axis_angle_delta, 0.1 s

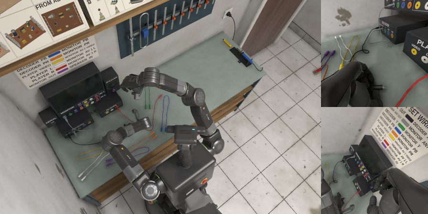R 501 58 527, 0 0 -100, 87 50 0, 8, tips 18 31 106, 18 64 108, 7 43 74, -10 40 66, -22 39 60. L 557 103 -3, 49 0 -87, -1 -100 0, 12, tips 18 -28 106, 17 -66 107, 6 -43 74, -10 -41 64, -21 -39 58. Base. Camera -46 344 1604, 33 -30 -89, -58 -81 6

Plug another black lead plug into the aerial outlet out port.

right position: 0.0 0.0 0.0; rotation: -0.99 -0.13 0.00 0.1; gripper: 0.8; thumb: 0.0 0.0 0.0; index: 0.0 0.0 0.0; middle: 0.0 0.0 0.0; ring: 0.0 0.0 0.0; little: 0.0 0.0 0.0
left position: -0.2 0.0 1.4; rotation: 0.73 -0.66 0.19 0.1; gripper: 0.7; thumb: 0.0 -0.5 -0.1; index: 0.1 0.4 -0.2; middle: 0.0 0.0 -0.2; ring: 0.0 0.0 0.0; little: 0.0 0.0 0.0
base: 0.0 0.0 0.0
